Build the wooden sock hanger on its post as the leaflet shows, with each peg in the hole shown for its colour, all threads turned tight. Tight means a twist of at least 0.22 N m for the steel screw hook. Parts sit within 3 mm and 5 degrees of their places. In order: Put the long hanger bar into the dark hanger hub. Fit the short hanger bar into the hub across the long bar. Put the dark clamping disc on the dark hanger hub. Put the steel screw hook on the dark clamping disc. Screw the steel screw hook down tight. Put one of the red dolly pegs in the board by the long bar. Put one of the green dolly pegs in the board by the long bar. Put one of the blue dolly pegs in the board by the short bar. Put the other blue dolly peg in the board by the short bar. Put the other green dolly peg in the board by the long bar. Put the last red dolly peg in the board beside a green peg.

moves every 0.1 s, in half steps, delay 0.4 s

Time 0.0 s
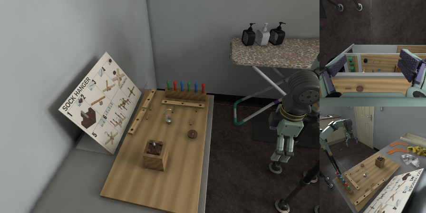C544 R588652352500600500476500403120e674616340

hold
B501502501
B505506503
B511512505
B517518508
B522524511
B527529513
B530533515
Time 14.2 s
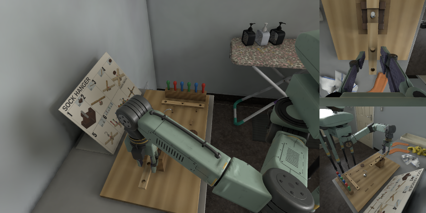C544 R478647339500600500596500473038e552610292

R531502587500538500500e474496525
R534500586500538500500e473494527
R534500586500538498500e469496530
R531500587500538498500e463500535
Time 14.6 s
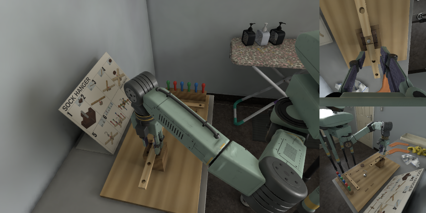C544 R483642353500600500589500455038e549607296

R531500587500538500500e464498539
R532500585502538500500e466498541
R534500586502538500500
R532504585500538500500
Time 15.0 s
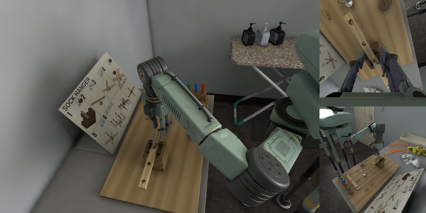C544 R491642374500600500570500429038e541606303

R531508587500538500500
R531514587500538498500e463504555
R530520585502538498500e465504556
R530528585502538500500
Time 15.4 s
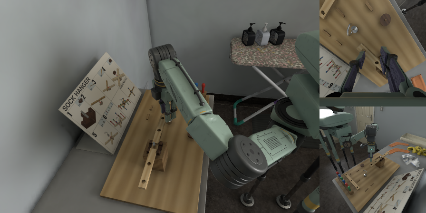C544 R497643389500600500551500414038e536606310

R532534585502538500500
R534540586500538500500
R532544585500536500500
R532546585502538500500e471520571
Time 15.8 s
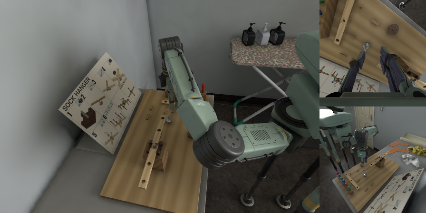C544 R503646408500600500525500403038e528606322

R530550585502536500500e476520570
R526558567500530500500e479526557
R521568552502524500500e480532543
R508560527502512500500e485530519
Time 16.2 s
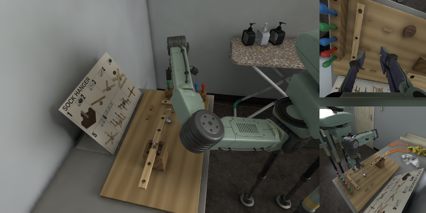C544 R510655426500600499498499400038e520610336

R504546509e491522504
R500526500
hold
hold
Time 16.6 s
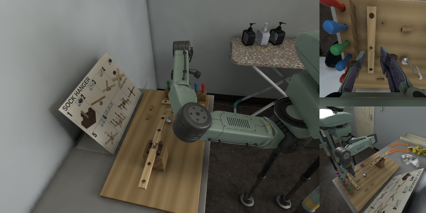C544 R515667439500600499478499403038e515615349

hold
R500512500
R500526500500502500500
R498530500
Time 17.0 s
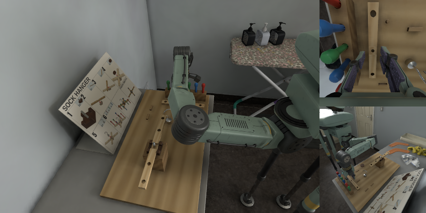C544 R515672439500600500477500403038e514618349

R498524500
R500514500
hold
hold
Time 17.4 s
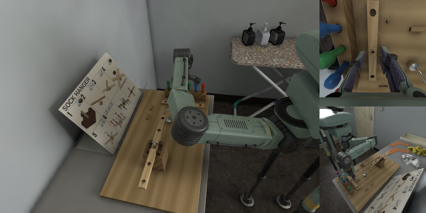C544 R515676439500600500477500403038e513620349

R500500500500500500461
hold
hold
hold
hold
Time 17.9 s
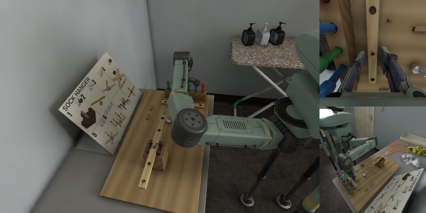C544 R515678439500600500477500403038e513622349

hold
hold
hold
hold
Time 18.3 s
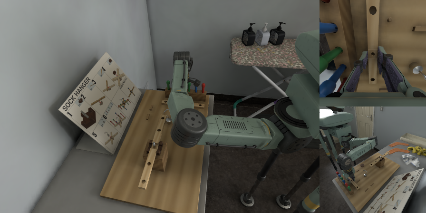C544 R515678439500600500477500403023e513622349

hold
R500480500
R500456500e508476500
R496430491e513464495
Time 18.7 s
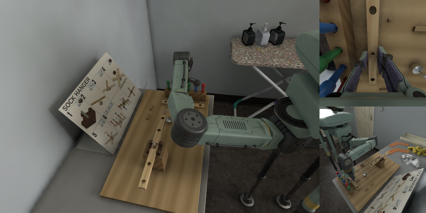C544 R515678439500600500477500403023e513622349

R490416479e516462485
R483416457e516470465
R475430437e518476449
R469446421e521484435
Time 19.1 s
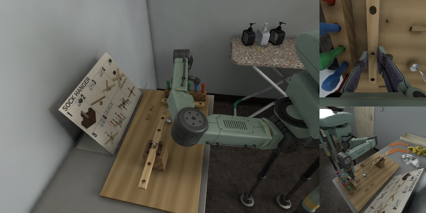C544 R515674439500600500477500403023e513620349

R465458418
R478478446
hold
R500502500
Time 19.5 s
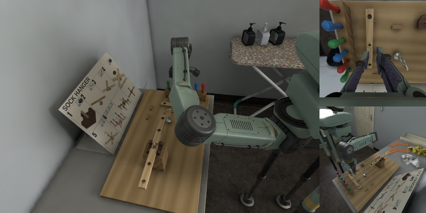C544 R511656429499600501477500403011e518612339

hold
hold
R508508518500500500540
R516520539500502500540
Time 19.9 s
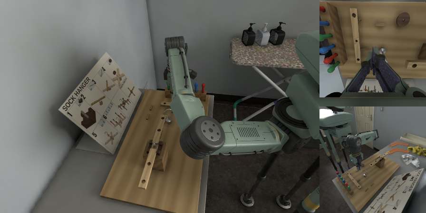C544 R507652420500600501477501403000e520612333

R523534559500502500540
R526548565500502500540
R522562554500502500537e484518543
R516570539e487520530
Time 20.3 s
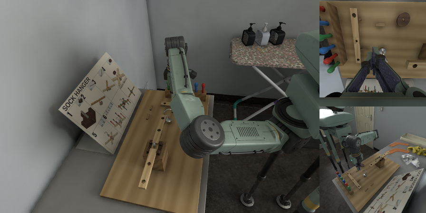C544 R508653422500600500477500403000e519613336

R508564520
R503546507
R502524500
R500508500
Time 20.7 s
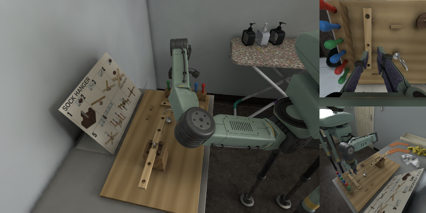C544 R513664434500600500475499403030e515616346

hold
hold
R500516500500500500491
R500534502
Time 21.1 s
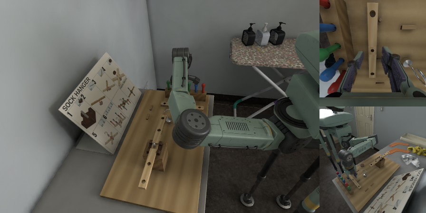C544 R513672436500600500475500403046e514619346

R500540500
R500534500
R500518500
hold
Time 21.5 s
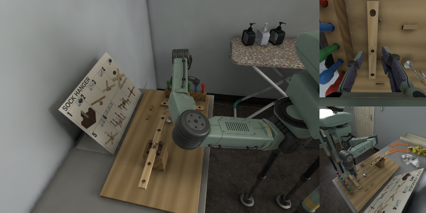C544 R513675436500600500475500403041e514621346

hold
R500500500500500500463
hold
hold
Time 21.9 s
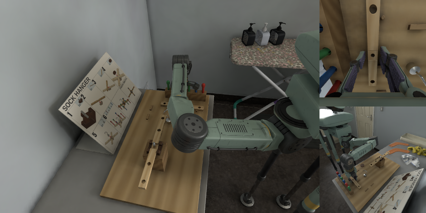C544 R513680436500600500475500403037e513623346

hold
hold
hold
hold
hold
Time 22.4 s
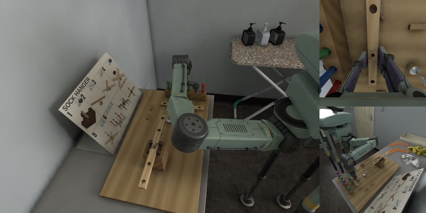C544 R513680436500600500475500403023e513623346

hold
hold
R500478500
R498452498e509472498
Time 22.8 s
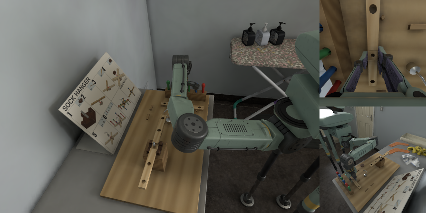C544 R513680436500600500475500403023e513623346

R495424493e513460495
R494406482e517456488
R485408460e519464470
R474420435e522474448
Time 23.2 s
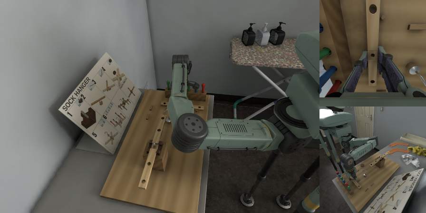C544 R513679436500600500475500403023e513623346

R464442414e522488431
R460460405e524498423
R459470400e526504422
R460472398e530506425
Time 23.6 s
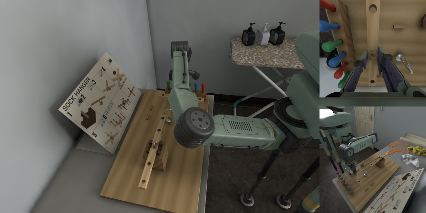C544 R511661432499600500475500403023e516615342

R460472398e530508431
R460474398498498500500e531508435
R458478398e532508440
R458482396e542494442
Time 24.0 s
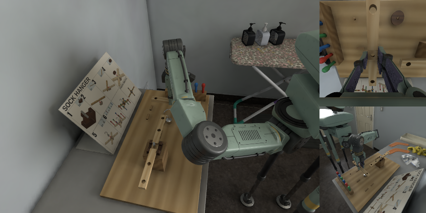C544 R504651413500600501475501403023e522614327

R458486398e549482446
R458490396e547490449
R459494400e534506459
R462500407500498500500e535500463
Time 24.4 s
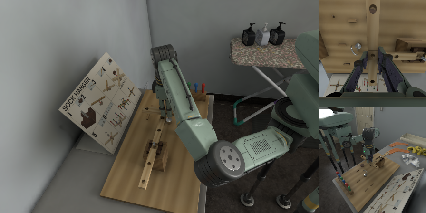C544 R495645391500600501476501403023e528615312

R472504432e533484475
R484506455e524486485
R490506479
R495504493
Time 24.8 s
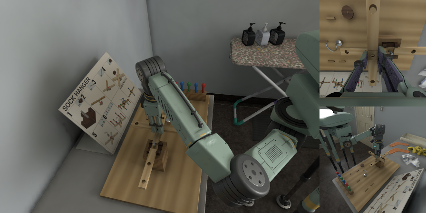C544 R487643369500600500476500403023e538614302

hold
hold
R502506502
R502514502
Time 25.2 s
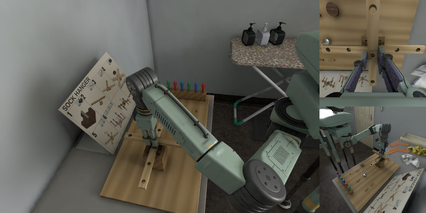C544 R482644358500600501476501403023e543613298

R500520500
R500522500
R500522500
R500524500
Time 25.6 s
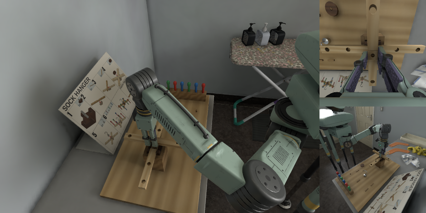C544 R482645359500600500476500403023e542614298

R500524500
R500522500
R500514500
hold
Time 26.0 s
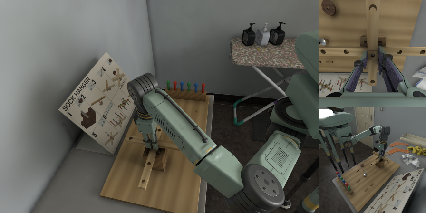C544 R482649359500600500476500403023e542616297

hold
R500506500
R500500500
R498498502
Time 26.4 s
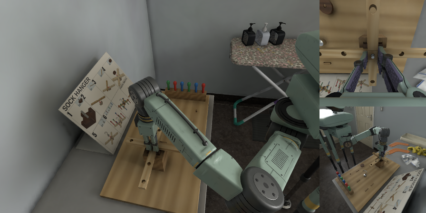C544 R482652359500600500477500403023e542617296

Re502490502
R498498500
R501498496
R503500497
hold
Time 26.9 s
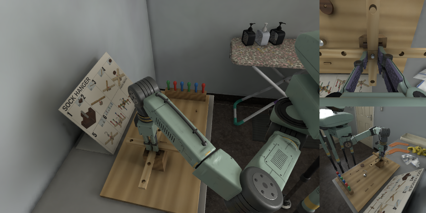C544 R482652359500600500477500403023e542617296

R504500501
R503500503
hold
R501500504
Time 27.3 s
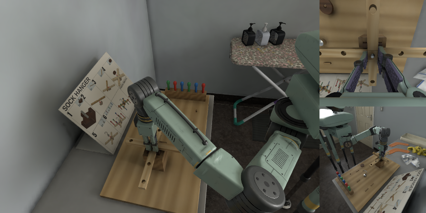C544 R482652358500600500477500403023e543616296

R499500504
R497500503
R496500499
hold
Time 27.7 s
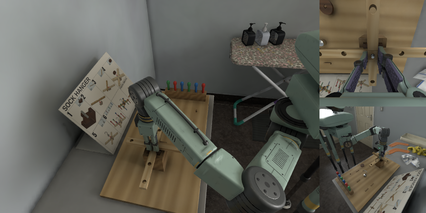C544 R483652358500600500477500403023e543616296

hold
R502500498
R502506498
R500512500
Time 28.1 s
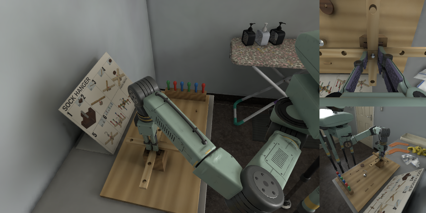C544 R482652359500600500476500403023e542616296

R500514500
hold
hold
R500506500
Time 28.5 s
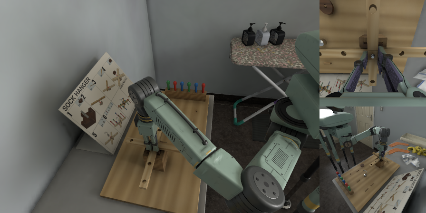C544 R482652359500600500476500403023e542616296

R500500500
R498498500
hold
hold
R498500498
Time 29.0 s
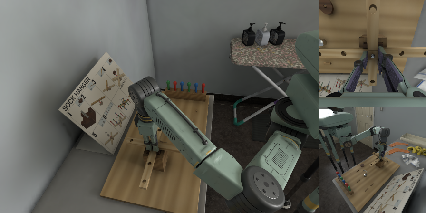C544 R482652359500600500477500403023e542616296

R501500496
R502500498
R504500501
R503500503
hold
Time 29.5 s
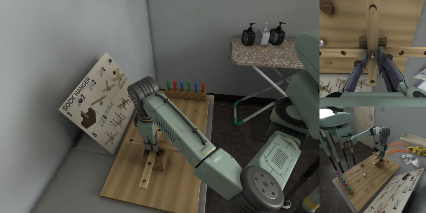C544 R482652358500600500476500403023e542617296

R501500504
R499500504
R497500503
R496500499
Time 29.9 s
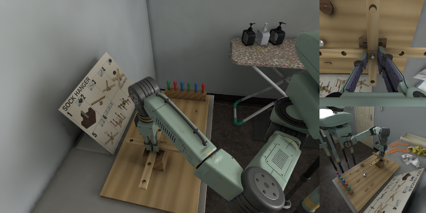C544 R483652358500600500477500403023e543617296

hold
R500500498
hold
R502506498
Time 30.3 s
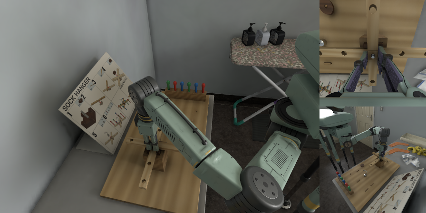C544 R482652359500600500477500403023e542617296

R500512500
R500514500
hold
hold
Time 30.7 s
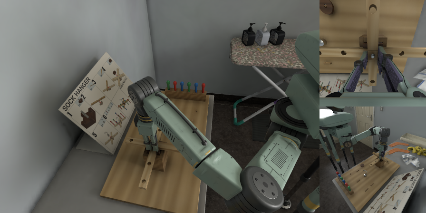C544 R482652359500600500476500403023e542617296

R500506500
R500500500
R498498500
hold
R498498498
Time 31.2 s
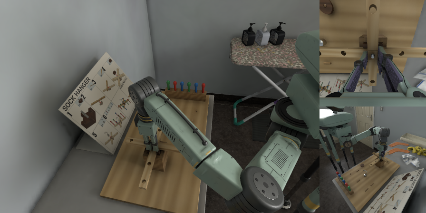C544 R482652359500600500477500403023e542617296

hold
R501500496
R505500497
R504500499
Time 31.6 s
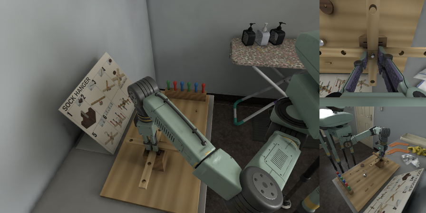C544 R482652359500600500476500403023e542617296

R503500503
R503500505
R503500507
R499500504
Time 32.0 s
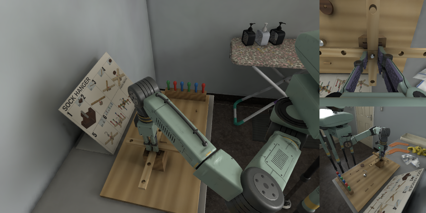C544 R483651358500600500477500403023e543617296

R497500503
R496500501
R496500499e502494500
R498500498
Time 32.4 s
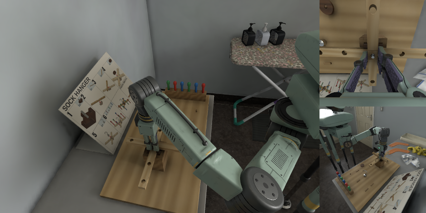C544 R483651359500600500477500403023e542617296

R503502497
R502508498
R500512500
R500514500
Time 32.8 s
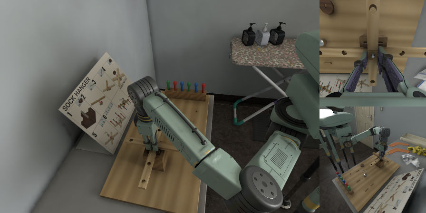C544 R482651359500600500476500403023e542616296

hold
hold
R500506500
R500500500
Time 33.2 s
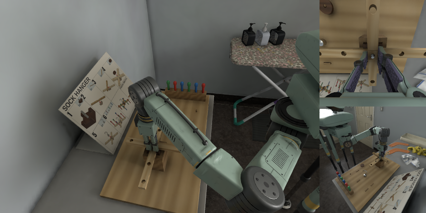C544 R482652359500600500476500403023e542617296

R498498500
R496498501
R498498500
R501500496
R503500497
R505500497
